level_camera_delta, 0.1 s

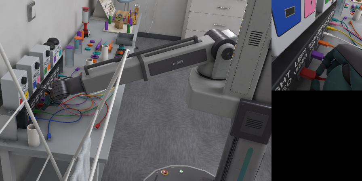R -360 844 1291, -50 87 0, 6 3 100, 0, tips 17 34 105, 19 57 105, 7 32 75, -8 28 68, -17 31 59. Base. Camera 874, 5 48 88, 99 -10 0

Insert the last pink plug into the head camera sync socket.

R500500498500499500501t501498499i500506500m500502507r499502505l500501508
